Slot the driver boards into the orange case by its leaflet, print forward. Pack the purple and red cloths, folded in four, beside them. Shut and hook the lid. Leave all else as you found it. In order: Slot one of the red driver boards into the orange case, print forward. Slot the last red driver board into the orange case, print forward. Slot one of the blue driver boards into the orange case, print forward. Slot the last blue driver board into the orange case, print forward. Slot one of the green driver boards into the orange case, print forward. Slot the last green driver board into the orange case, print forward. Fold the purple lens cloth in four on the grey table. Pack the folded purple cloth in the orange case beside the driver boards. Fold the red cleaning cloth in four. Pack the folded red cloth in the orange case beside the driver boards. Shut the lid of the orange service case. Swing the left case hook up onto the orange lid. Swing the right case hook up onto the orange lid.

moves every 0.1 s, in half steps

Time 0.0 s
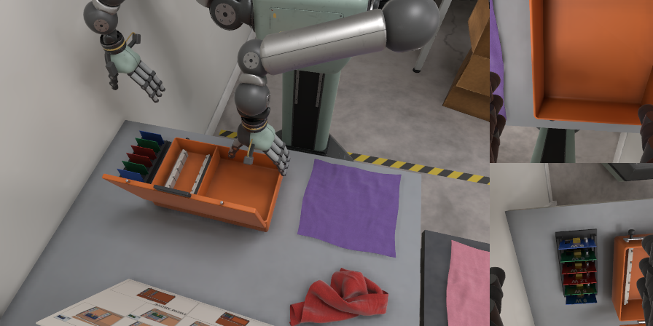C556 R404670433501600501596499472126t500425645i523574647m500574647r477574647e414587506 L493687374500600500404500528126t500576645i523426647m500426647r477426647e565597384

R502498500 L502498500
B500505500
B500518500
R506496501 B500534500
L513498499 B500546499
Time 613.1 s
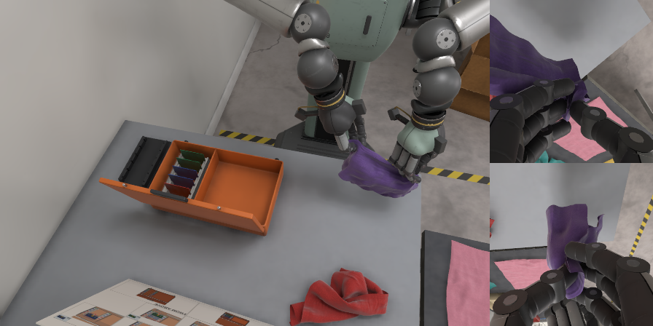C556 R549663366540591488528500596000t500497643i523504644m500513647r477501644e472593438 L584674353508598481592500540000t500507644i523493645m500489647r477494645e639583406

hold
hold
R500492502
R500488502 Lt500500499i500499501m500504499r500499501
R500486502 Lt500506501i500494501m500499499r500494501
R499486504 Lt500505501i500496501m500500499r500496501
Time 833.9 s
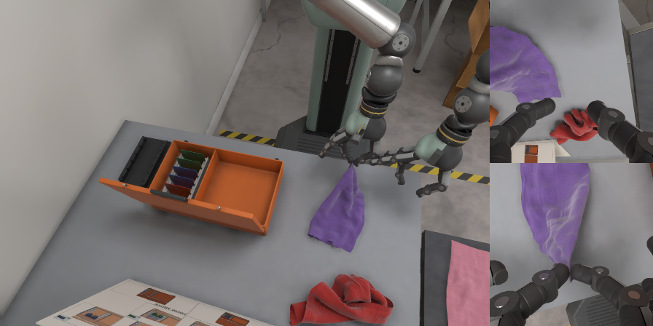C556 R555689373483595474412497548000t500489644i523577645m500507644r477578645e513587430 L586685349472593476574505433030t500525645i523399631m500477647r477397629e667597405

R497498495 Li500498498 B496500500
R497498495 B495500500
R495498495 B495500500
R496498493 B495500500
R496498493 B495500500
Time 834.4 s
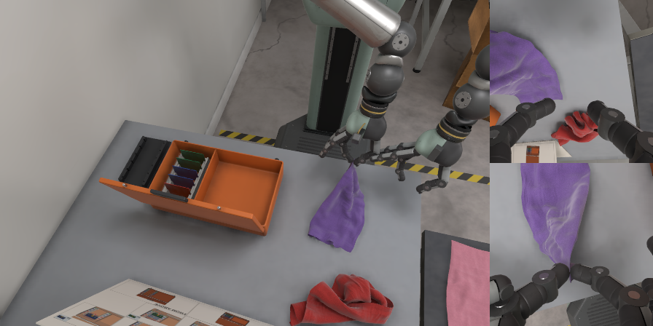C556 R555689374483595474412497548000t500489644i523577645m500507644r477578645e514588433 L587685351472593476574505433030t500525645i523398629m500477647r477397629e667597407

R496498493 B495500500
R496498493 Lr500499499 B495500500
R494498492t500508497m500490496 B495500500
R494498490t500510495m500487494 B494500500
R492496490t500513494m500484492 B494500500
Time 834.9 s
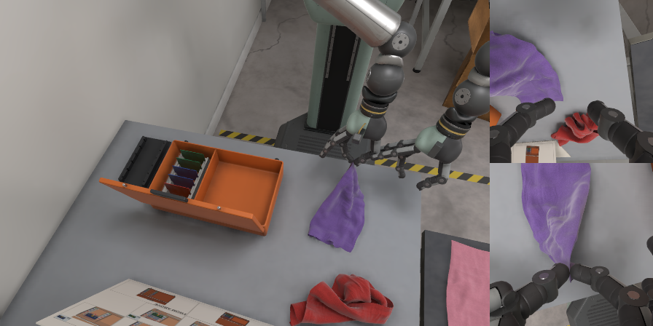C556 R556689374483595474412497547000t500489644i523577645m500506644r477578645e515588435 L588685354472593476575506434030t500525645i523398629m500477647r477400631e668597410

R492496490t500515493m500481490 Lr500497497 B495500500
R492496490t500517492m500478488 Lr500496496 B495500500
R491496488500504500500t500518491m500476486 Lr500495495 B495500500
R491496486 B495500500
R489494487 Lr500495495 B495500500
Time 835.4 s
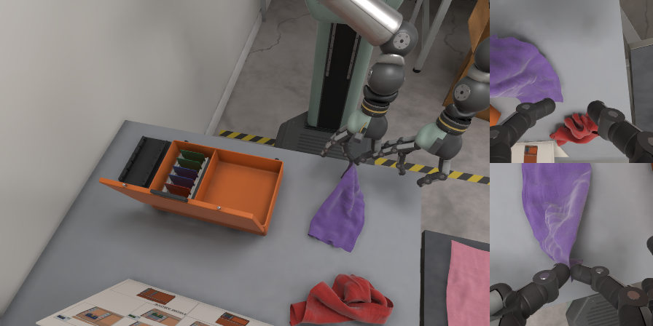C556 R556689375483595474412497547000t500490644i523577645m500506644r477578645e517589437 L588684356472593475577506436030t500525645i523398629m500477647r477403633e668597412

R489494487 Lr500494495 B495500500
R487494485 Lr500492494 B496500500
R487494485 Lr500491493 B496500500
R485494484 Lr500490492 B496500500
R487494485 Lr500489490 B497500500
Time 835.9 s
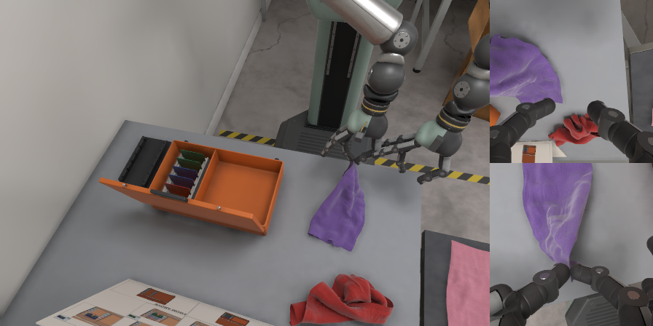C556 R557689375483595473411497546000t500490644i523577645m500506644r477578645e518589440 L589684357472593475578507438030t500525645i523398629m500477647r477404635e669597414

R487494487 Lr500486487 B497500500
R485494484 Lr500485485
Lr500484484 B498500500
R485494486 Lr500483483 B498500500
R485494486 Lr500482482
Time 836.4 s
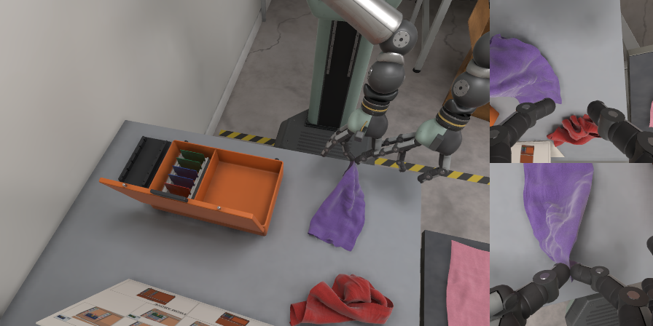C556 R557689375483595473411497545000t500490644i523577645m500506644r477578645e519590441 L589684358473593474579506439030t500525645i523398629m500477647r477403634e669597415

hold
hold
hold
R487494487t500518491 Lr500482482
Lr500482481
